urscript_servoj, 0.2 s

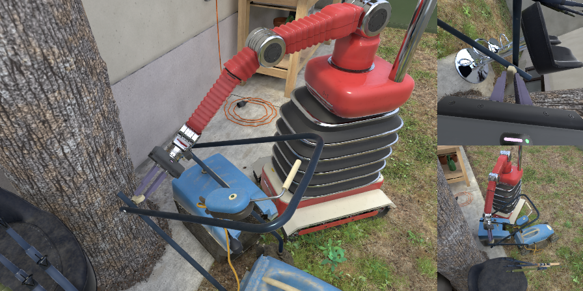R joints -6 92 48 -52 -36 -25, 908 228 586, 74 55 -38, 57 -23 79, 20. Camera 805 917 1348, -19 -74 -65, -96 26 -2
servoj([-0.1126, 1.5971, 0.8368, -0.9036, -0.6331, -0.4398])
rq_move(214)

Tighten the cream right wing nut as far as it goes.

servoj([-0.1128, 1.5951, 0.8316, -0.9281, -0.6303, -0.3890])
rq_move(168)
